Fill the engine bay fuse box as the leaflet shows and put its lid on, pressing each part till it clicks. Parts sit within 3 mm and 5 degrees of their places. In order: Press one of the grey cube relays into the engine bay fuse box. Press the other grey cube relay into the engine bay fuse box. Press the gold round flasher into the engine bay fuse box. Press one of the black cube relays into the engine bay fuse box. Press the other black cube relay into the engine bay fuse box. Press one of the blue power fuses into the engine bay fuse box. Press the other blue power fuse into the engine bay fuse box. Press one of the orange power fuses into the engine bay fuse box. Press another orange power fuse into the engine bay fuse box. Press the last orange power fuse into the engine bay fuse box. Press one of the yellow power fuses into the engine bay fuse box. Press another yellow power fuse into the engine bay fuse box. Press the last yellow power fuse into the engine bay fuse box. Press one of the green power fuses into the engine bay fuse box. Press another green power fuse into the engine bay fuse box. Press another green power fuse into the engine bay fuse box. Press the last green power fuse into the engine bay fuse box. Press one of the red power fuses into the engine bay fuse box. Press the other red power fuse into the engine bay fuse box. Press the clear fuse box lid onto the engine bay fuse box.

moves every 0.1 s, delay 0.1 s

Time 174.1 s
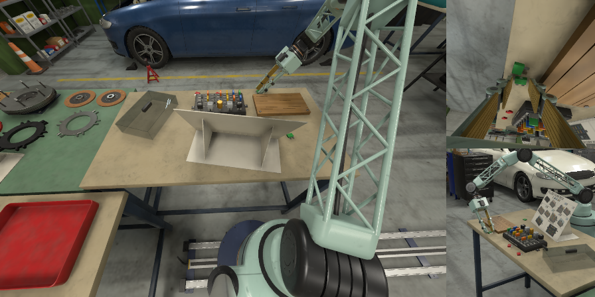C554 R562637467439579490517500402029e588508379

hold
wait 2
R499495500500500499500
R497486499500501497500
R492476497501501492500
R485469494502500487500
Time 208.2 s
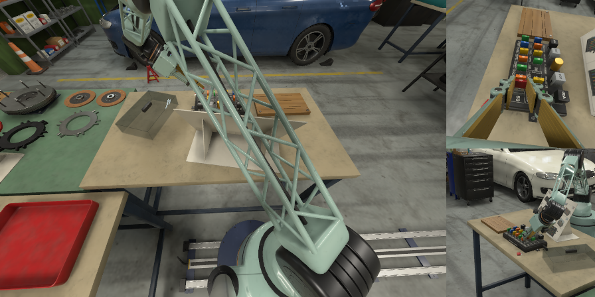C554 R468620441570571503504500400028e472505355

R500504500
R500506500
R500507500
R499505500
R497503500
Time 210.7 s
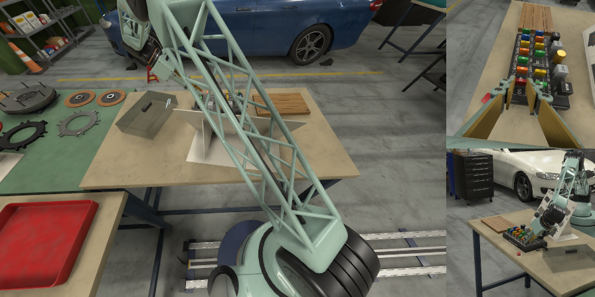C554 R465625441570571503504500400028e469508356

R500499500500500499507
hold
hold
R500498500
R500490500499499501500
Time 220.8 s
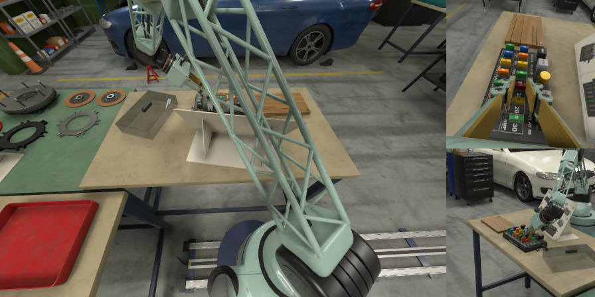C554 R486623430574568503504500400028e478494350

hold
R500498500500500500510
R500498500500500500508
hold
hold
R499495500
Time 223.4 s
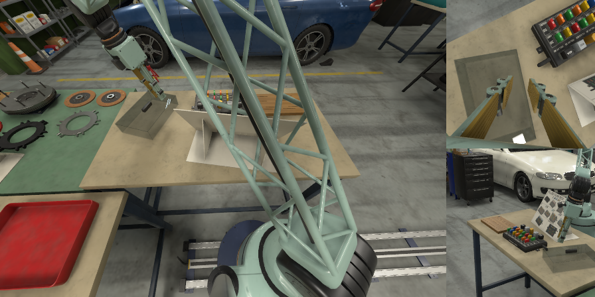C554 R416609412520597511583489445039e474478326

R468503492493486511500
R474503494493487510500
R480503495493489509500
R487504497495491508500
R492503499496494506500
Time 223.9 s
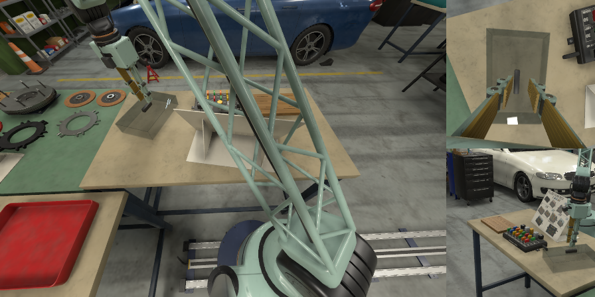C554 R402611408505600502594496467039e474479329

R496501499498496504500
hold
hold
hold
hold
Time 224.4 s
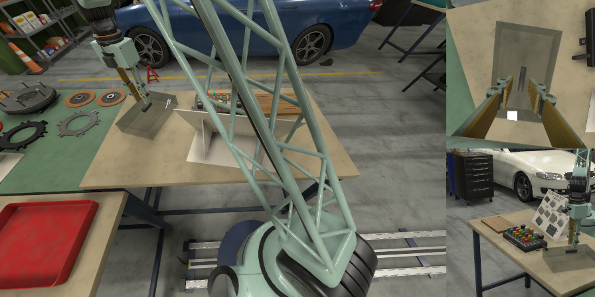C554 R401611408500600500596500472039e475479329

R502500500
R503501501
R503506501
R501512501
R500516500
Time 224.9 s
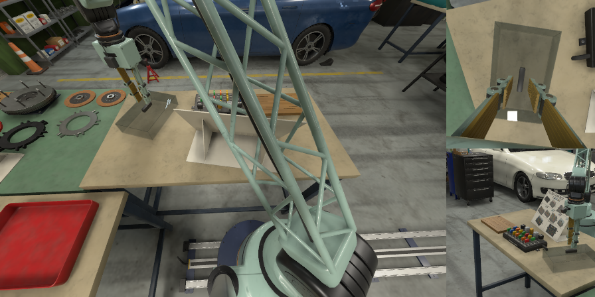C554 R402613408500600500596500472039e475480330

R500516500
R500515500
R500512500
R500508500
R501504500
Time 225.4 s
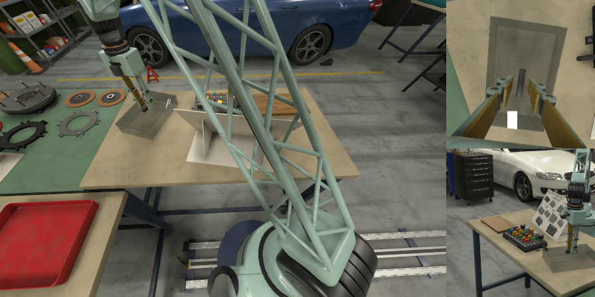C554 R402620408500600500596500472039e473482332

R500502500
hold
R500500500500500500469
hold
hold
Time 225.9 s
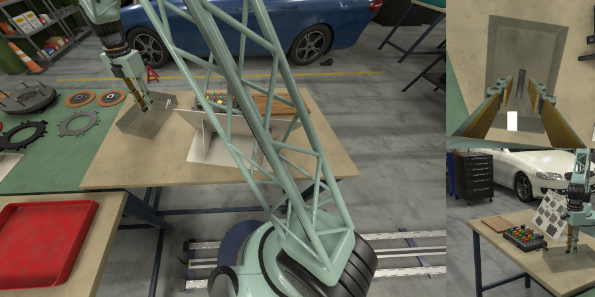C554 R402621408500600500596500472029e473482332

hold
hold
hold
R500498500
R501488500500501500500
R504477501500503500500
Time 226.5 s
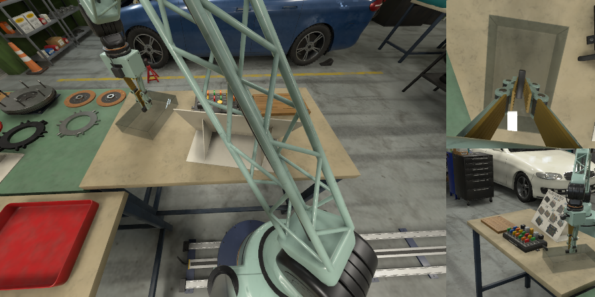C554 R402620408500600500596500471015e474481331

R513469503500509500500
R523470506499515501500
R535470508499517501500
R543470510499517500500
R547473511500517499500
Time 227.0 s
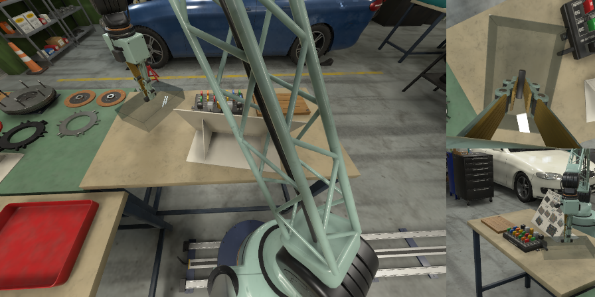C554 R416604412498600500585502448015e486472328

R549477512500517498500
R550480512500516498500
R550482513499515499500
R551484513499514499500
R553486512500514499500
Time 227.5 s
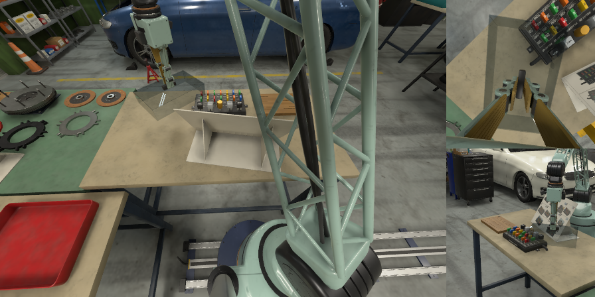C554 R439595417498600500568501427015e499465326

R553488512500515498500
R553490512500515498500
R553493513500515498500
R553495513500516498500
R553497513500517498500
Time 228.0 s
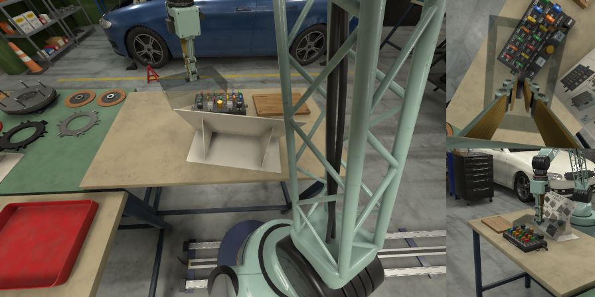C554 R470590424498600500542501409015e516458325

R552501513500517499500
R548507512500518499500
R542511510500518499500
R530517507500516498500
R520522504500513498500
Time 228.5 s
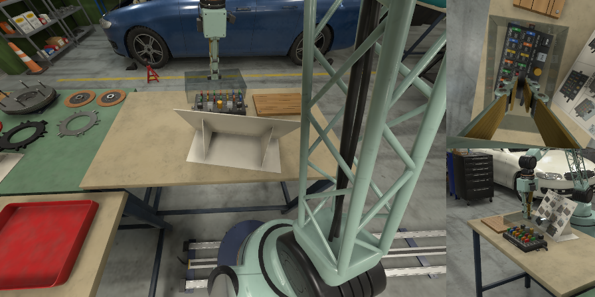C554 R493595429498600500511500401015e527458328

R510528503500508498500
R503530501
R500526500
R499518500
R500508499
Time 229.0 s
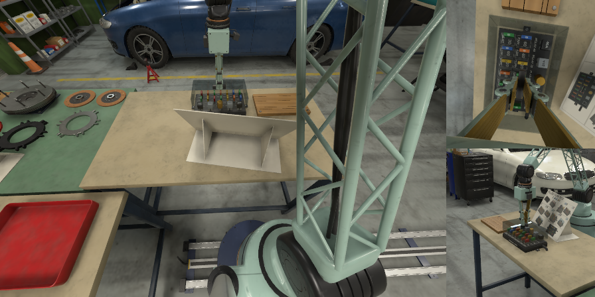C554 R496609430500600500504500400015e526462334

hold
hold
hold
R500503500
R500506500
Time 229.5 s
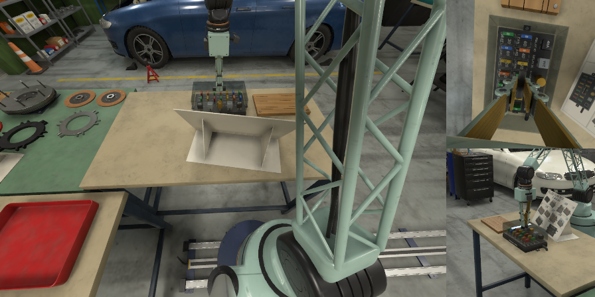C554 R496610430499600500504500400015e525462335

R500508500
R500506500
R500505501
R500505500
R500508500
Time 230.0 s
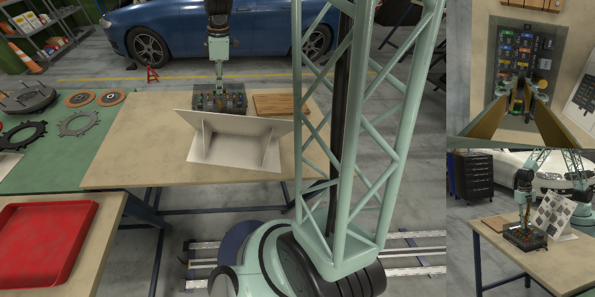C554 R496614430500600500504500400015e525463336

R500510500
R500514500
R500518500
R499518500
hold
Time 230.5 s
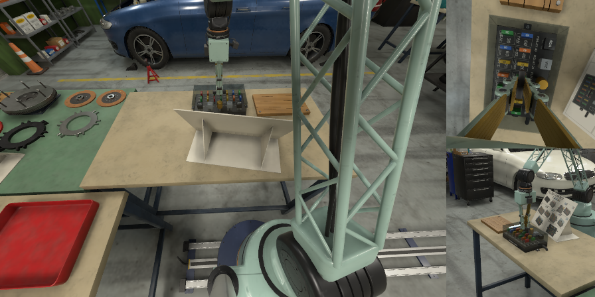C554 R496614430500600501504501400015e525463337

hold
R500507500
R500498500
R499496500
R499495500
hold
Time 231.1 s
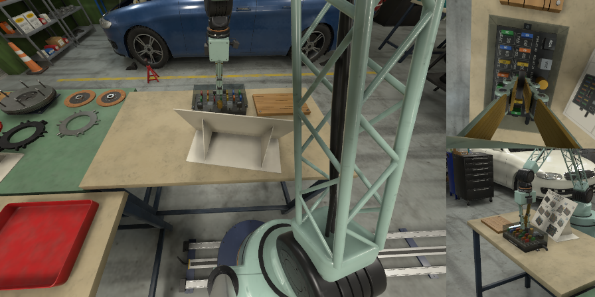C554 R496614430500600500504500400015e525463336

hold
R499497500
R499500500500500500516
hold
hold
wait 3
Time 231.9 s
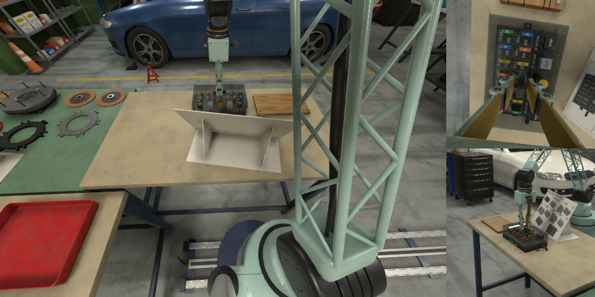C554 R496614430500600500504500400032e525463337

R501498500
R501488500
R500475500
R500462499
R500454498
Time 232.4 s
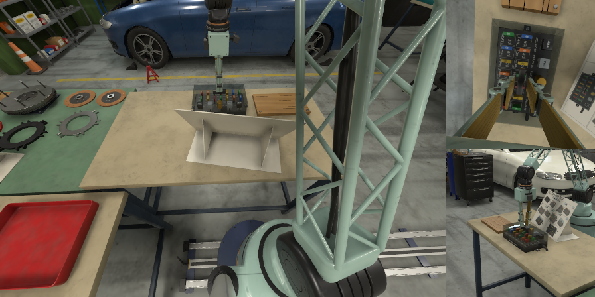C554 R496605430500600501504501400032e526460332

R501449496
R502448493
R504450486
R506454480
R508465474
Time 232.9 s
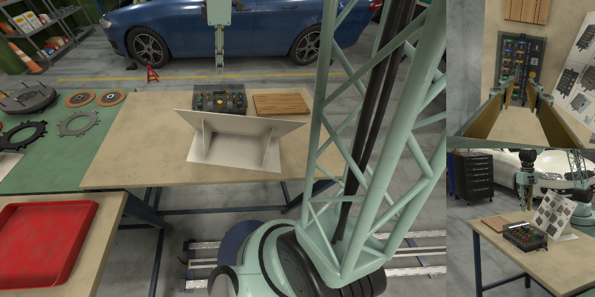C554 R498578424499600501504501400032e530451318

R509478471
R508489474
R505496482
R503500491
hold
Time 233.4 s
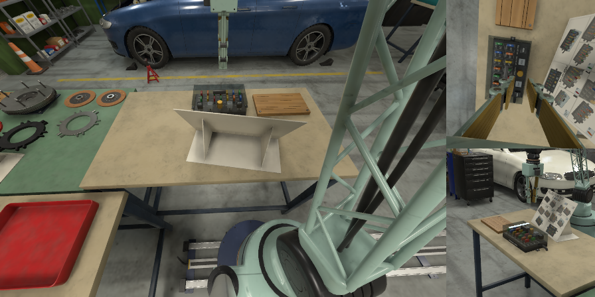C554 R501572413499600501504501400032e534446306

hold
hold
hold
hold
hold
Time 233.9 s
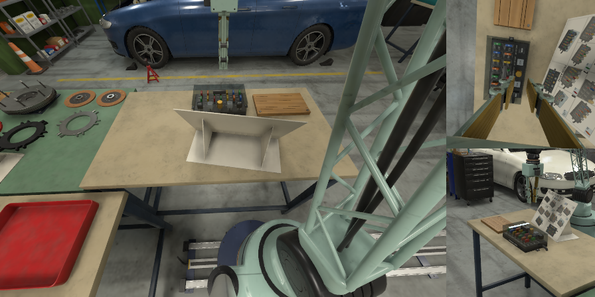C554 R501572413500600500504500400032e534446307

hold
hold
hold
hold
hold
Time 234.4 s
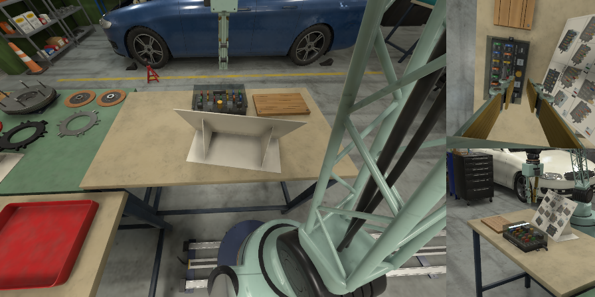C554 R501572413500600500504500400032e534446307

hold
hold
hold
hold
hold
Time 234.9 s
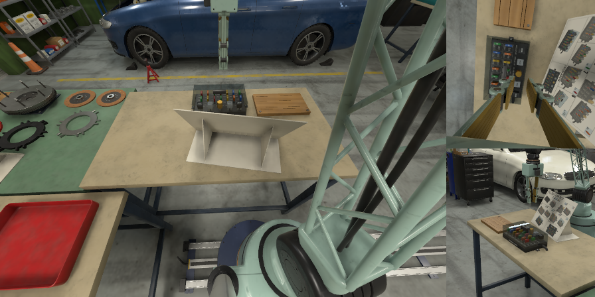C554 R501572413500600500504500400032e534446307

done
